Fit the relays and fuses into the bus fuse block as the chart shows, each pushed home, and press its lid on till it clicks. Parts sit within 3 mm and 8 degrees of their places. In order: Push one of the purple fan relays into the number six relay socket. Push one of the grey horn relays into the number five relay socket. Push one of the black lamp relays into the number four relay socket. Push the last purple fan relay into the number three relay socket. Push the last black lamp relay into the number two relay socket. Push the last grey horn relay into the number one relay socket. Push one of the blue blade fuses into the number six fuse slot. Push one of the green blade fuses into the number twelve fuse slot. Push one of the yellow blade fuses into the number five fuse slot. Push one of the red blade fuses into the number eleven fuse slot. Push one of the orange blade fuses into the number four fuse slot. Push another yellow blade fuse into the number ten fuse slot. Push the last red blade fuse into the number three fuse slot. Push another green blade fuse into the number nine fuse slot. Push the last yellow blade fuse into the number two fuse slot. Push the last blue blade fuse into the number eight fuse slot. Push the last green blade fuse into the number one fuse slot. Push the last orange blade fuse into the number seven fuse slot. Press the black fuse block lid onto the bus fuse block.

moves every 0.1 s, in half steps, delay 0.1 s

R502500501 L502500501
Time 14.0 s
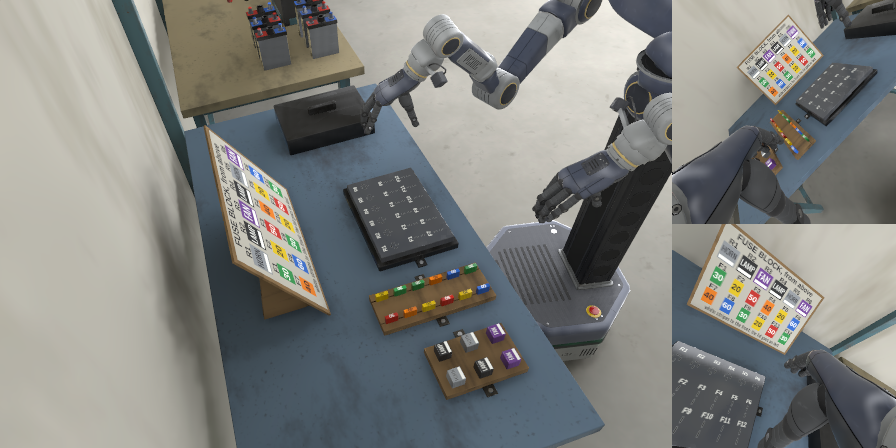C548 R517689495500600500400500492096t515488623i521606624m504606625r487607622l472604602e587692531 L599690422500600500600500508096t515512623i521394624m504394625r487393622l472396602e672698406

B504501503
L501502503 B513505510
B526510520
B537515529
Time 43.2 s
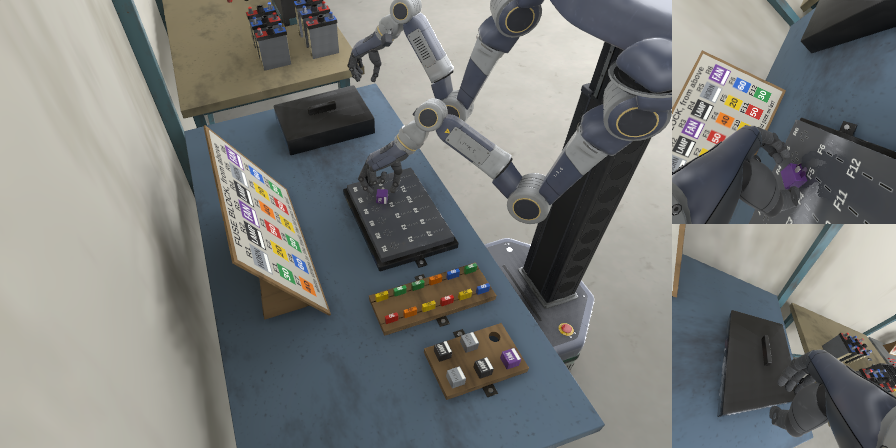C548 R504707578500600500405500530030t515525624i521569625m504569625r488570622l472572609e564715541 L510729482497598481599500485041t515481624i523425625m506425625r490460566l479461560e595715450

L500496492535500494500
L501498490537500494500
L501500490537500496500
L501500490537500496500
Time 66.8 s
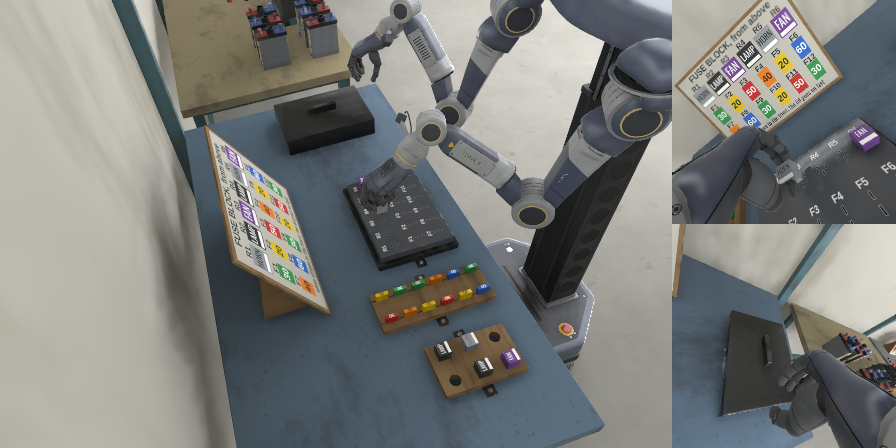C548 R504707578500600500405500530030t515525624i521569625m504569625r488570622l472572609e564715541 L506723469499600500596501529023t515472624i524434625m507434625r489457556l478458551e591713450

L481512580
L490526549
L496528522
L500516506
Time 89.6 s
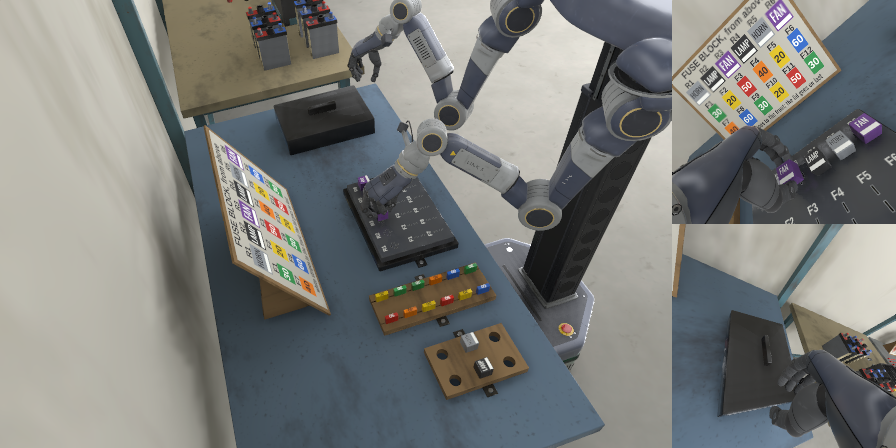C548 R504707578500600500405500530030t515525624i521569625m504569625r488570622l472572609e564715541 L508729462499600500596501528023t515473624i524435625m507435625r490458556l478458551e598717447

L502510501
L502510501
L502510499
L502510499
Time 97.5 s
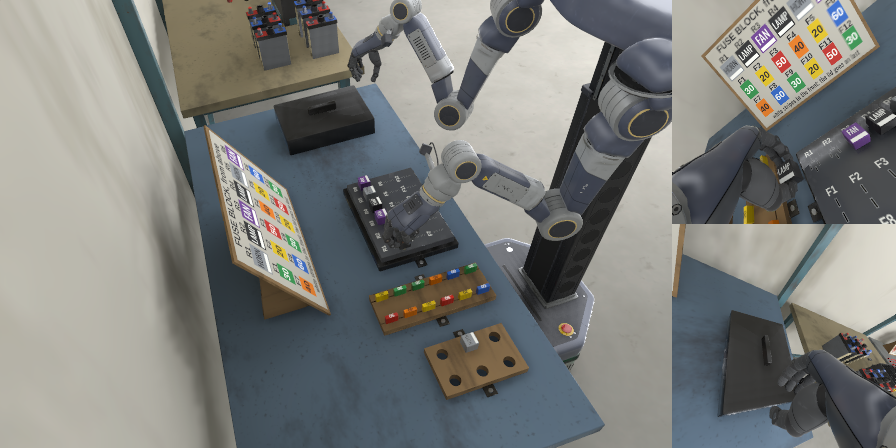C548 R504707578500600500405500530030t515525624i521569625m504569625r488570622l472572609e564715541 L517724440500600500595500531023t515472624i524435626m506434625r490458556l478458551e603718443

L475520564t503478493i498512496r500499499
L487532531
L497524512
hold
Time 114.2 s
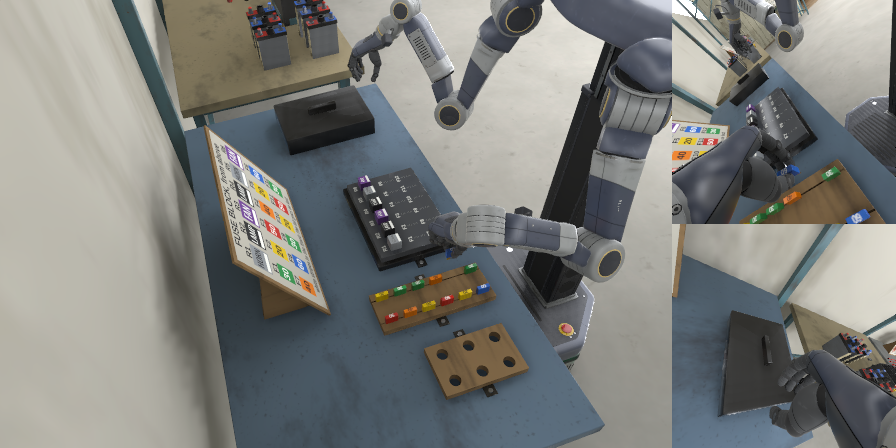C548 R504707578500600500405500530030t515525624i521569625m504569625r488570622l472572609e564715541 L544721428500600500529500404004t514462624i524445626m507443625r490458556l478459551e611710404

L461498603502500501500e459492505
L461502603e452494513
L461504603
L461504603
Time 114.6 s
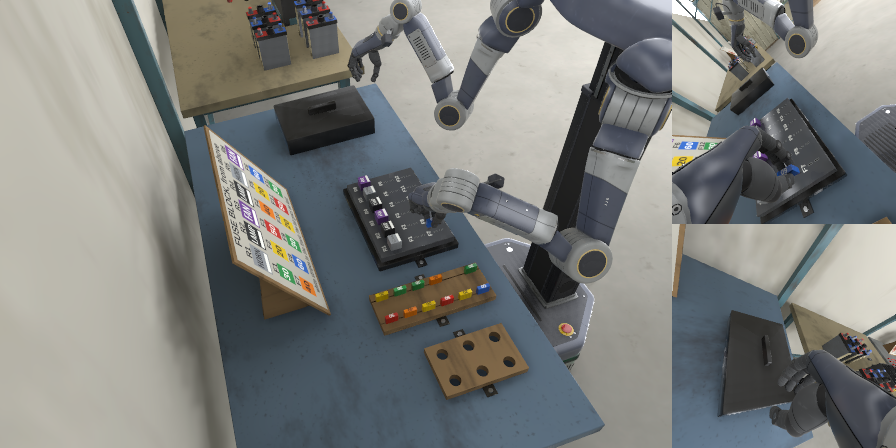C548 R504707578500600500405500530030t515525624i521569625m504569625r488570622l472572609e564715541 L535720450501600500529500404004t514462624i524445626m507443625r490457556l478458551e600708406

L462502601
L462502601503500503500
L459502603
L459502603
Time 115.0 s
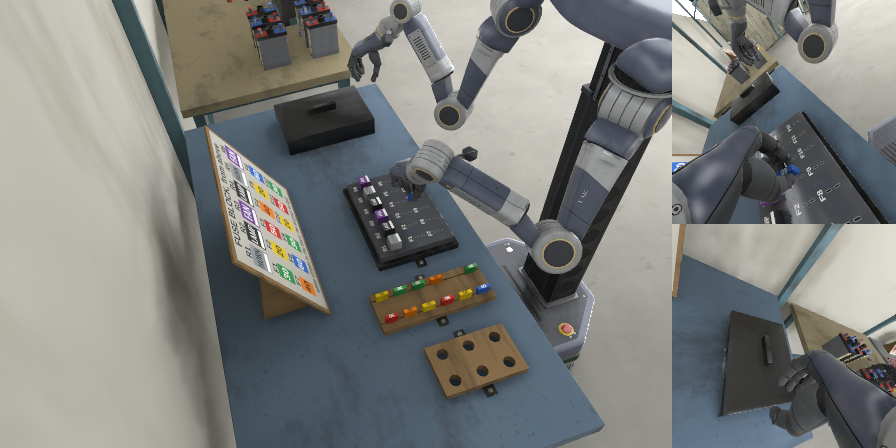C548 R504707578500600500405500530030t515525624i521569625m504569625r488570622l472572609e564715541 L526720472500600501529501404004t514462624i524445626m507443625r490457556l478458551e587704412

L462504601
L463516597
L467528584
L480542553
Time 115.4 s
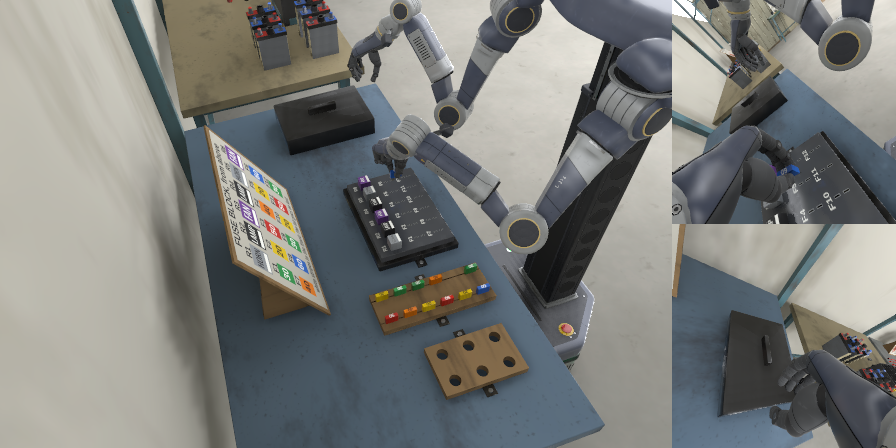C548 R504707578500600500405500530030t515525624i521569625m504569625r488570622l472572609e564715541 L517722493500600501529501404004t514462624i524445626m507443625r490457556l478458551e575699421

L493546523
L501532504
L502512501502500501500
hold
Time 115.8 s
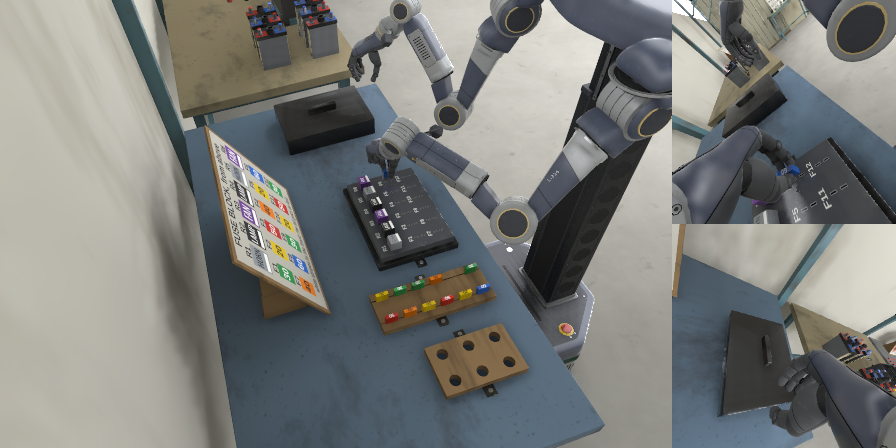C548 R504707578500600500405500530030t515525624i521569625m504569625r488570622l472572609e564715541 L515729498500600501529501404004t514462624i524445626m507443625r490457556l478458551e576701424

Lt504480492
L502502499499498502500
L503504497500492500500
L501506498500486500500
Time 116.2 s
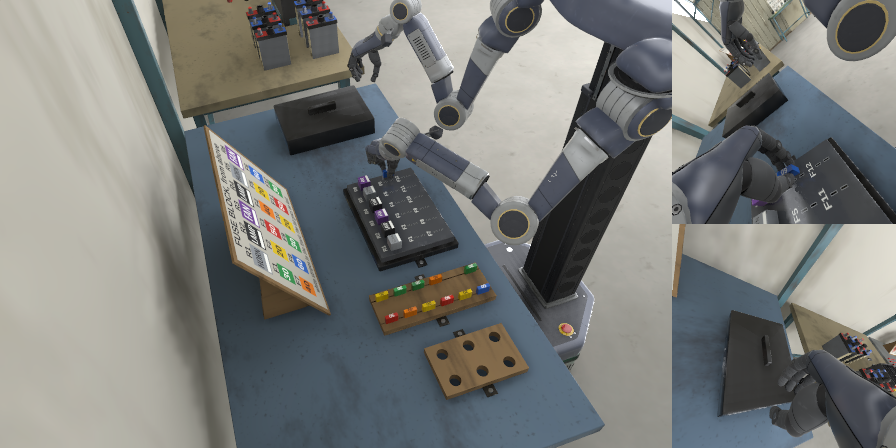C548 R504707578500600500405500530030t515525624i521569625m504569625r488570622l472572609e564715541 L515729498499600502531502405004t515462624i524444626m507443625r490457556l478458551e577701423

L501506498
L502506499
L502508501
L502510501
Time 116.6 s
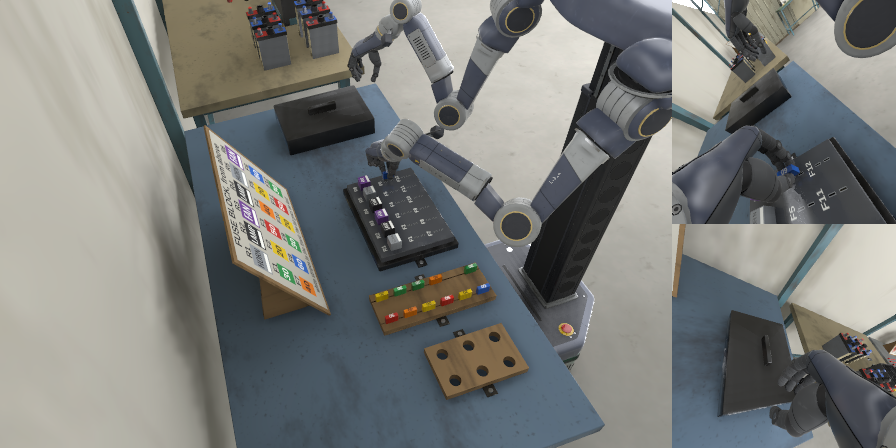C548 R504707578500600500405500530030t515525624i521569625m504569625r488570622l472572609e564715541 L515731498499600502536502407004t515462624i524444626m507443625r490457556l478458551e578702424

L502512499
L502512499
hold
hold
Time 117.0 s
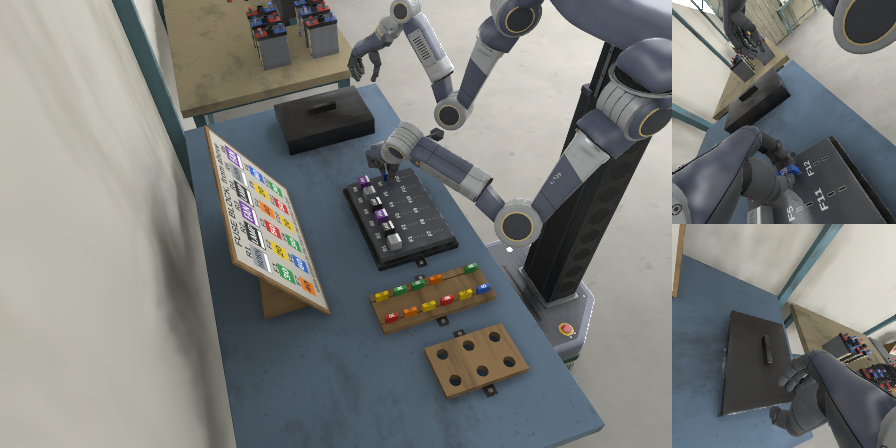C548 R504707578500600500405500530030t515525624i521569625m504569625r488570622l472572609e564715541 L515732498499600502536502407004t515462624i524444626m507443625r490457556l478458551e578703424

L502508501
L504516501498500501500
L504522501495500503500
L504524501495500503500
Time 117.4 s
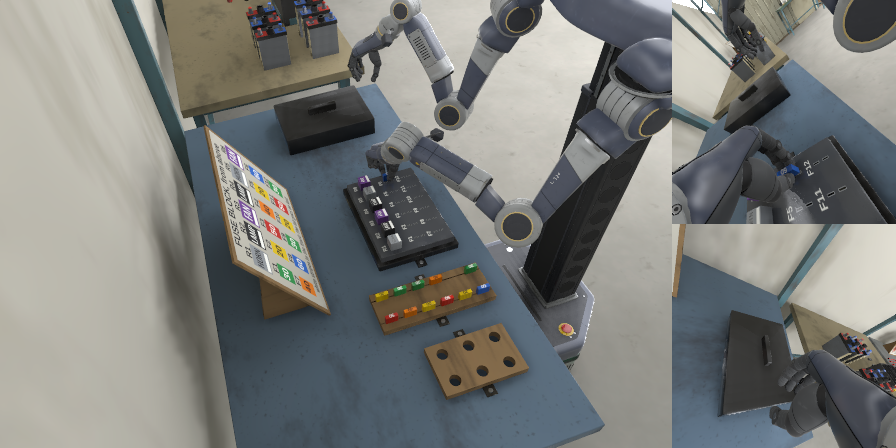C548 R504707578500600500405500530030t515525624i521569625m504569625r488570622l472572609e564715541 L515733498498600501536502407003t515462624i524445625m507443625r490457556l478458551e579703424

L504528501
L502526499
hold
hold
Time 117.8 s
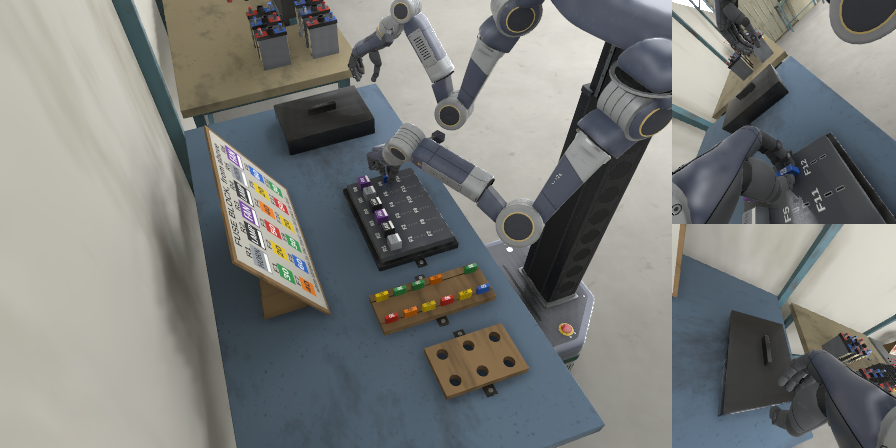C548 R505707578500600500405500530030t515525624i521569625m504569625r488570622l472572609e564715541 L515735498497600500536501407003t515463624i524445625m507444624r490457556l478458551e579704424

L502510499t502489496i498506498m499504498
L502502501t500499500i500501500m500501500
L502498501t500502500i500499500m500499500
L502492501t500502500i500497500m500497500
L502472499t500503500i500496500m500496500
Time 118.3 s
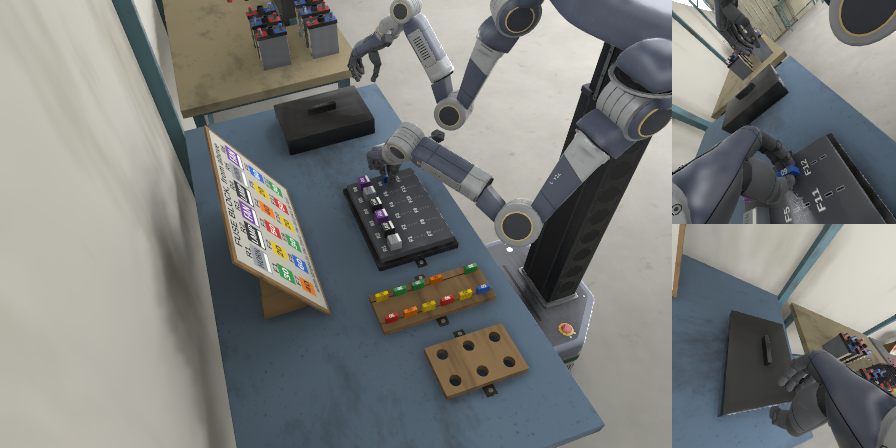C548 R504707578500600500405500530030t515525624i521569625m504569625r488570622l472572609e564715541 L515734498498600499536500407007t514465624i524444626m507442625r490457556l478458551e579703424

L506452493t500504500i500494500m500495500r500501502l500501502
L520454466t501503500m500497500r500503503l500501504
L535468437501502498500r500502506l500501503
L547486420r500501504l501501505e546518457
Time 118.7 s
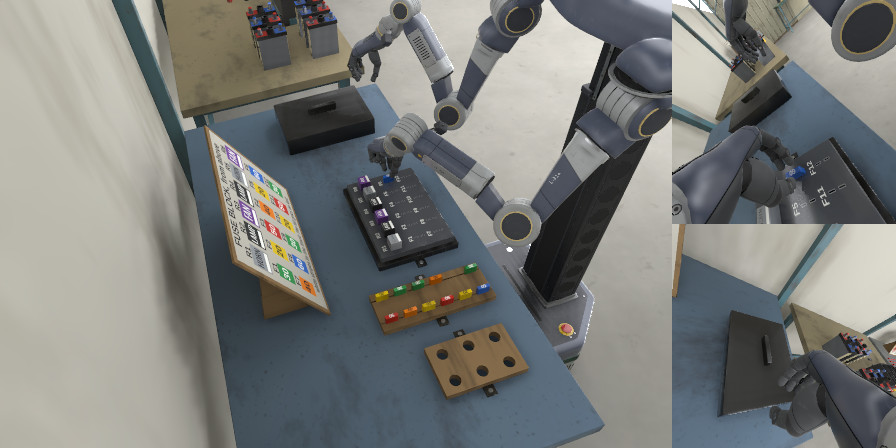C548 R504707578500600500405500530030t515525624i521569625m504569625r488570622l472572609e564715541 L518725493497600499536500407016t515469624i524438626m506437625r490460559l478459554e581703420

L550496415r500500503
L551502413498502499500m500500501r500500502l501501504
L551504413499504498500r500500502l500500502
L551504413499504498500r500500502
